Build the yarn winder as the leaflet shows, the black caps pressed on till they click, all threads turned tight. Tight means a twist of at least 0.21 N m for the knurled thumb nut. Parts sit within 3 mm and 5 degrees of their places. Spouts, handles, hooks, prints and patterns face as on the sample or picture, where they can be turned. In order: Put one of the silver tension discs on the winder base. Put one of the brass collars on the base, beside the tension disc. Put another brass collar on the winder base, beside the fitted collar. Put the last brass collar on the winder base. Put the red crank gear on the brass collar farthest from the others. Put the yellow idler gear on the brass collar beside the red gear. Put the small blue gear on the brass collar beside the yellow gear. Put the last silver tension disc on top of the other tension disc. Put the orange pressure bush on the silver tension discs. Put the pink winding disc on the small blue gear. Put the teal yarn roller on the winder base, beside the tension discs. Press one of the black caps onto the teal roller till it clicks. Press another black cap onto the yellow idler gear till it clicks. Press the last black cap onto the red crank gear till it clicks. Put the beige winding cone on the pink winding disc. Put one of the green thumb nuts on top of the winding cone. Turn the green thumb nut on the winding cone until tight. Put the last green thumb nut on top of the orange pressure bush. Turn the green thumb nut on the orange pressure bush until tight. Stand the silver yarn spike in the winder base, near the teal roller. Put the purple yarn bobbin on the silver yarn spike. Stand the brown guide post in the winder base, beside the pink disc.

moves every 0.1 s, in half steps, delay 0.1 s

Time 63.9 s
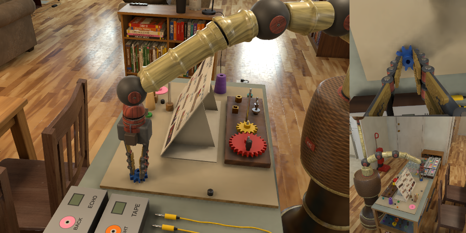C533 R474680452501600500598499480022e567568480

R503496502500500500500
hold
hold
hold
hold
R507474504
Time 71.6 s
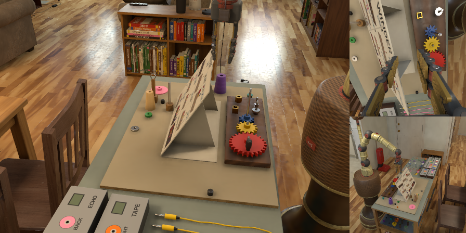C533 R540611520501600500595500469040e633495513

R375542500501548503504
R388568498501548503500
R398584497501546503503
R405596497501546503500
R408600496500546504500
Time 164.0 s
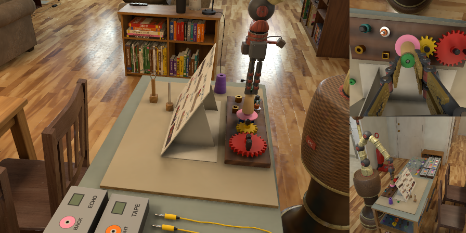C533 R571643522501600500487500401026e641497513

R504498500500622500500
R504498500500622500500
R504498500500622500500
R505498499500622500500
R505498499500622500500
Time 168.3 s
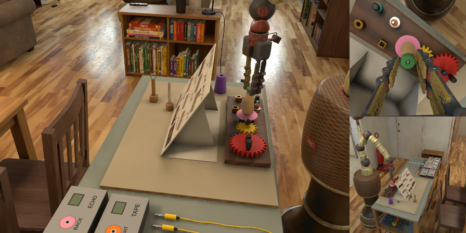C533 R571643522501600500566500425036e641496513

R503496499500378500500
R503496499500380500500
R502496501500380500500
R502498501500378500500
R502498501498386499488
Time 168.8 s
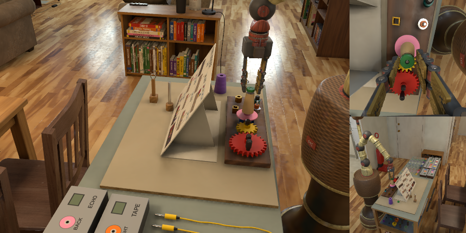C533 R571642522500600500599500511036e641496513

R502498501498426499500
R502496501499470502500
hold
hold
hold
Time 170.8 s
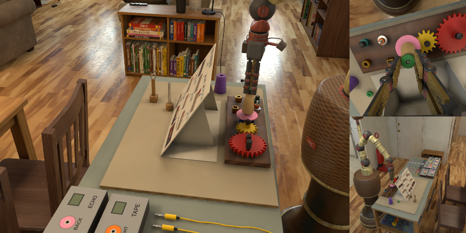C533 R571643522500600500457500410027e641496514

R502498501500622500500
R502498501500622500500
R502498501500622500500
R502498501500622500500
R502498501500622500500
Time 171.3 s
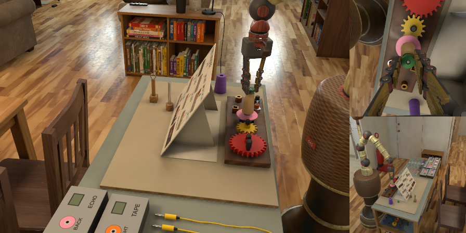C533 R571643521501600499400501506027e641496514

R502498501500622500500
R502498501500622500500
R502498501500622500500
R503498502500622500500
R503498502500614500510
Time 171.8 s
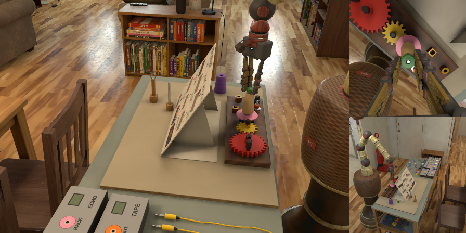C533 R571643521500600499458501591027e641496514

R503498502500574500509
R503498502500532500500
hold
hold
hold
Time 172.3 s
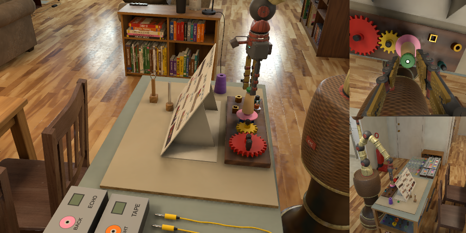C533 R571643521500600499490501600036e641496514

hold
hold
R502496501500452500500
R500496500500404500500
R500496500500380500500
R502498501500378500500
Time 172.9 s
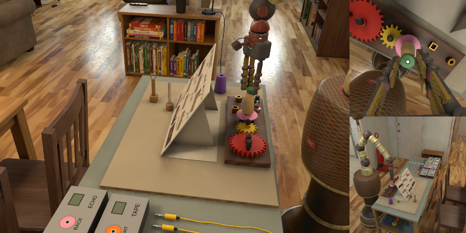C533 R571643521500600499441501581036e641496514

R502498501500378500500
R502496501500378500500
R502496501500378500500
R502496501500378500500
R503498499500378500500
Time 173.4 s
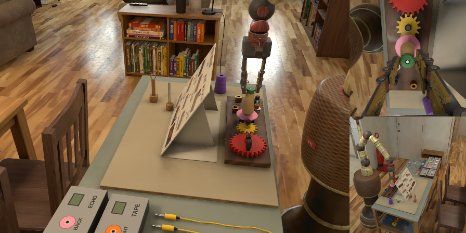C533 R571643521501600500401501487036e641496514

R503498499500378500500
R502498501500378500500
R502496501500378500500
R502496501500378500500
R502498501500378500500
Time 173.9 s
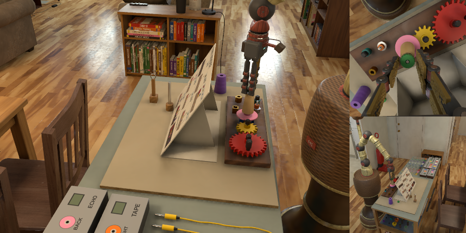C533 R571643521500600500465500406036e641496513

R502498501500378500500
R502498501500378500500
R502496501500378500500
R502496501500378500500
R502498501500378500500
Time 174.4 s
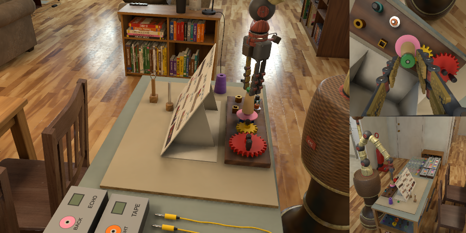C533 R571643521500600500557500418036e641496513

R502498501500378500500
R502498501500378500500
R503496499500380500500
R503496499500380500500
R502496501500386500488
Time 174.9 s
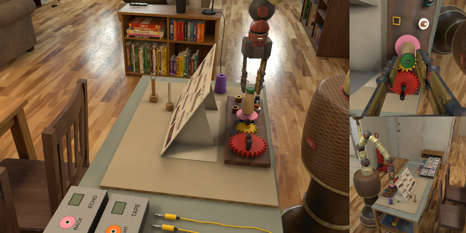C533 R571643521501600500598500521036e641496513

R502498501500424500500
hold
hold
hold
hold
hold
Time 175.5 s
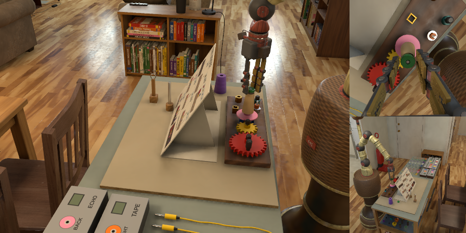C533 R571643521501600500585500552036e640496514

hold
hold
hold
R502496501500508500500
R502496501500546500496
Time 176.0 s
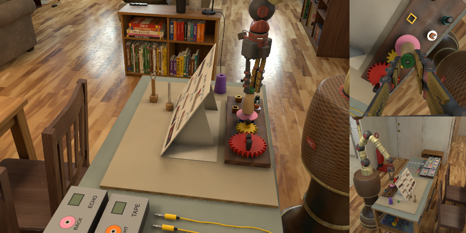C533 R571643521501600500586500551027e640496514

R502498501500590500500
R502498501500616500500
R502498501500622500500
R502498501500622500500
R502498501500622500500
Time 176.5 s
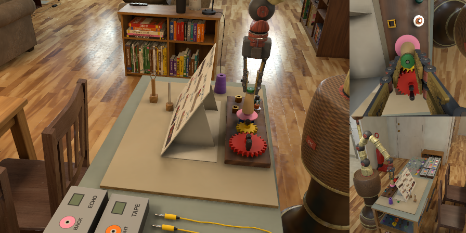C533 R571643521501600500595499470026e640496514

R502498501500622500500
R502498501500622500500
R502498501500622500500
R502498501500622500500
R502498501500622500500
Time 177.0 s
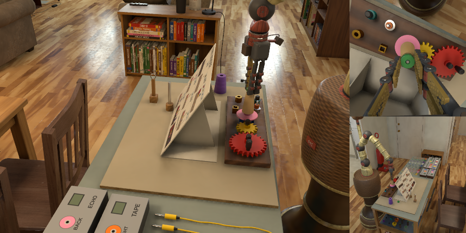C533 R571643521500600499519499402026e640496514

R502498501500622500500
R502498501500622500500
R502498501500622500500
R502498501500622500500
R502498501500622500500
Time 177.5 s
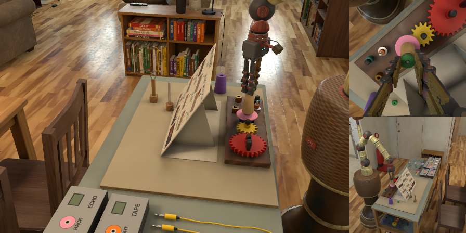C533 R571643521500600499417500445026e640496514

R502498501500622500500
R502498501500622500500
R502498501500622500500
R502498501500622500500
R502498501500622500500
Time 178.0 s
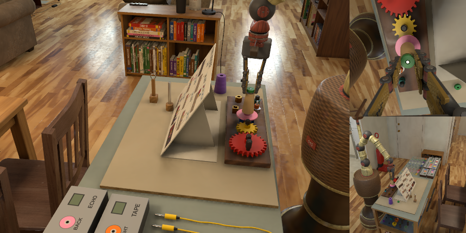C533 R571643521500600500407500537026e640496514

R502498501500622500500
R502498501500622500500
R502498501500614500510
R502498501500574500509
R502498501500532500500
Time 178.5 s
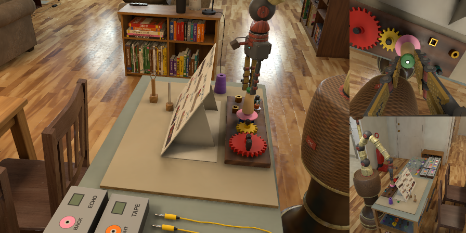C533 R571643521500600500487500599026e640496514

hold
hold
hold
hold
hold
R503496499500452500500
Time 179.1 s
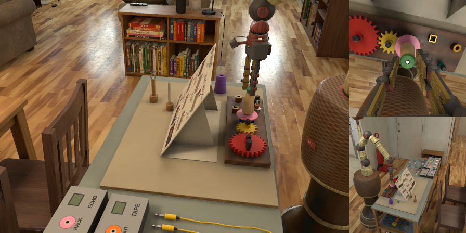C533 R571643521500600500490500600036e640496514

R503496499500404500500
R503496499500380500500
R502496501500378500500
R502496501500378500500
R502498501498378499500
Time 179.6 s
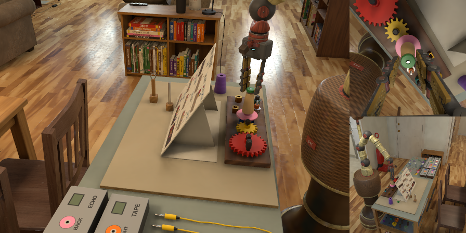C533 R571643521500600500413500549036e640496513

R503498499498378499500
R502498501500378500500
R502496501499378502500
R502496501500378500500
R502496501500378500500
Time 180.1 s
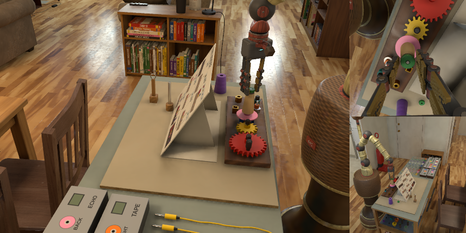C533 R571643521500600499410500456036e640496514

R502498501500378500500
R502498501500378500500
R502498501500378500500
R502498501500378500500
R502498501500378500500
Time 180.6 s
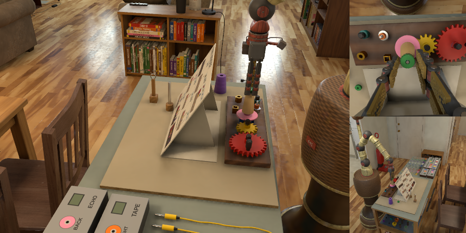C533 R571643521501600500507500400036e640496514

R503496499500378500500
R503496499500378500500
R502496501500378500500
R502498501500378500500
R502498501499378502500
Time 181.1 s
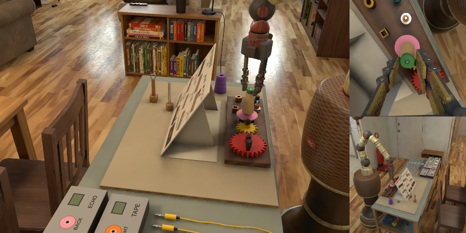C533 R571643521501600500586499449036e640496513

R502498501499378502500
R502496501500380500500
R502496501500386500489
R503498499500426500500
R503498499500470500500
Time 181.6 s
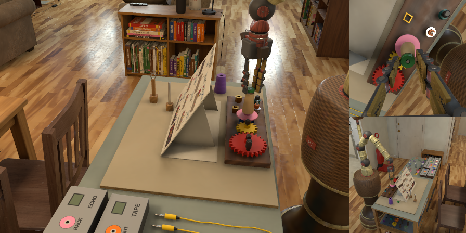C533 R571643521500600499588500547036e640496514

hold
R502496501
hold
R503496502500500500495
hold
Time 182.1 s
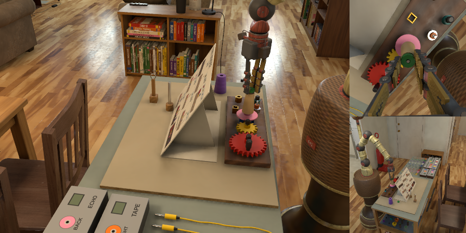C533 R571643521501600499585500552027e640496514

R503496502500508500500
R503496502500548500500
R503498502500592500500
R503498502500618500500
R503498502500622500500
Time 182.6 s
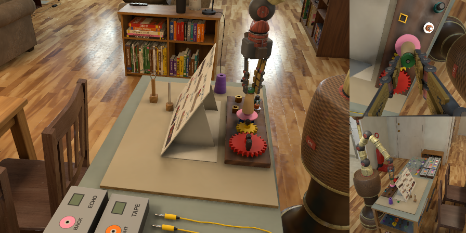C533 R571643521500600499600500502027e640496514

R503498502500624500500
R503498502500624500500
R504498500500624500500
R504498500500624500500
R504498500498624499500
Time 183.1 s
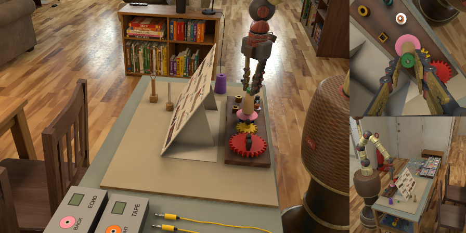C533 R571643521500600500559500419027e640496514

R504498500498622499500
R505498499498622499500
R505498499500624500500
R505498499498624499500
R504498498498624499500
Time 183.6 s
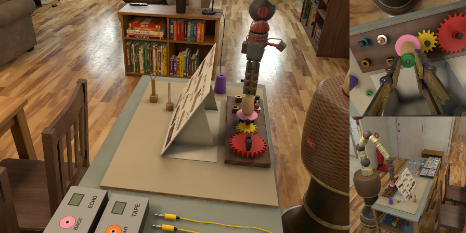C533 R571643522500600500448500415027e640496514

R504498498498624499500
R504496498500624500500
R502496497500624500500
R502496497500624500500
R502496497500624500500
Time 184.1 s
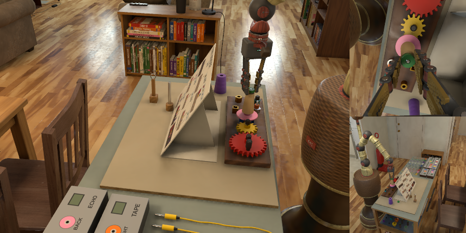C533 R571643522500600500400500506027e640496514

R501496498500624500500
R501498498499624502500
R501498498499624502500
R501496498500622500500
R500496500500614500510
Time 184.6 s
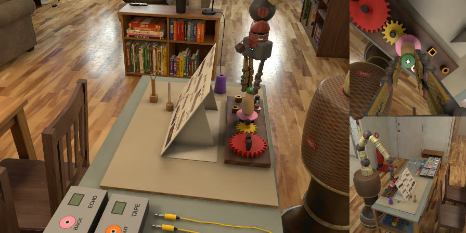C533 R572643521500600500449501586027e640496514

R500496500500574500509
R500496500499530502500
hold
R502496501500500500500
R503498502
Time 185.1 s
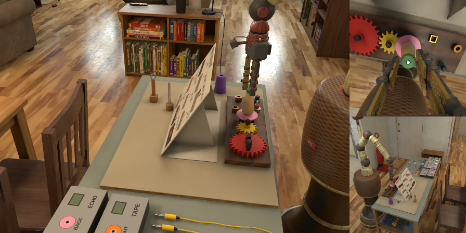C533 R571643521500600499490501599036e640496514

hold
hold
hold
R503498499500452500500
R503498499500404500500
R503498499500380500500
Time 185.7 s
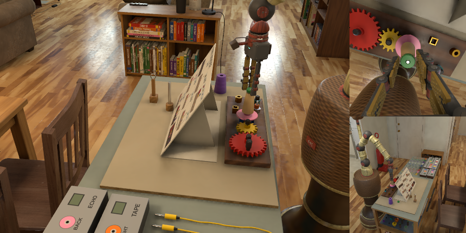C533 R571643521501600500469501595036e640496514

R502498501499380502500
R502498501499378502500
R503496502500378500500
R502496501500378500500
R502498501500378500500
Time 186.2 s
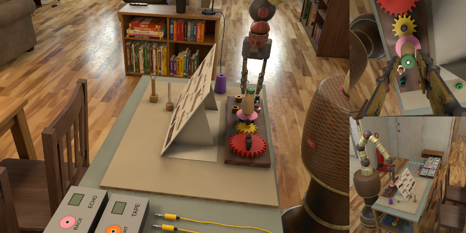C533 R571643521500600500400500508036e640496514

R502498501500378500500
R503498499500378500500
R502496501500378500500
R502496501500378500500
R502496501500378500500
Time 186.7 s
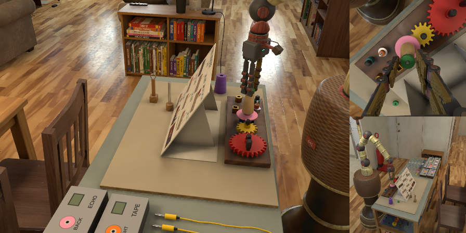C533 R571643521500600499446500416036e640496514

R502498501500378500500
R502498501500378500500
R502498501500378500500
R502498501500378500500
R503498499500378500500
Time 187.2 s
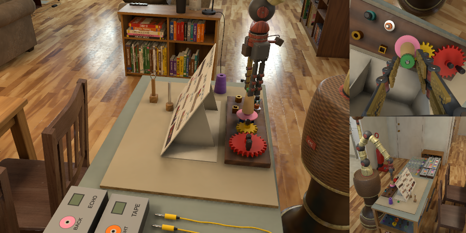C533 R571643521501600500548499412036e640496514

R503496499500380500500
R502496501500380500500
R502496501499378502500
R502498501499378502500
R502498501500378500500
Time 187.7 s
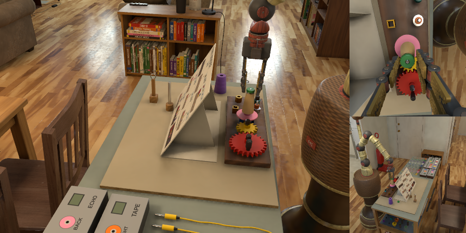C533 R571643521500600499600500500036e640496514

R502498501500386500482e500508500
R502498501500426500500
R503496499500470500500
hold
hold
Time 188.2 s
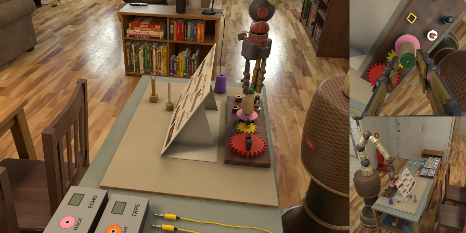C533 R571643521501600500585500552036e641497514

hold
R502498501
hold
hold
hold
hold
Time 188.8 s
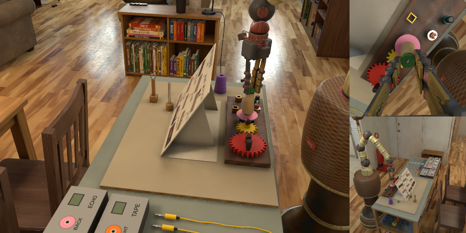C533 R571643521501600500586500552027e641497513

hold
R502498501500508500500
R502498501500546500500
R502498501500588500500
R502498501500614500500
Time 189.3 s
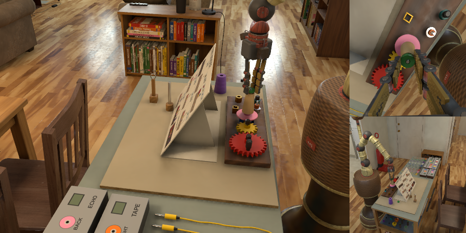C533 R571643521501600499597499524026e641497514

R502498501500618500500
R503498502500618500500
R503498502500620500500
R503498502500620500500
R504498500500620500500
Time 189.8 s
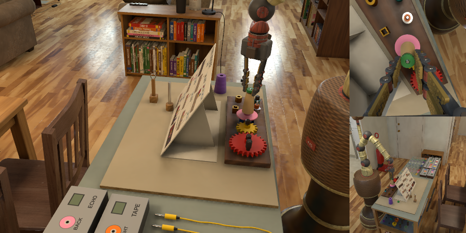C533 R571643521500600499569499428026e641497514

R504498500500618500500
R504498500500618500500
R504498500500620500500
R504498500500620500500
R504498500500620500500
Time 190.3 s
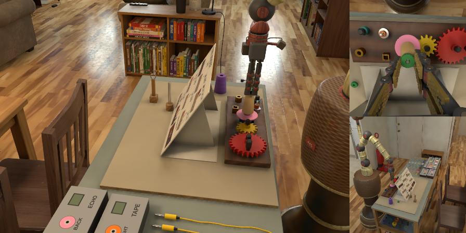C533 R571643521500600500482500402026e641497514

R505498499500618500500
R505498499500618500500
R505498499498620499500
R504498498498620499500
R504498498498616499500
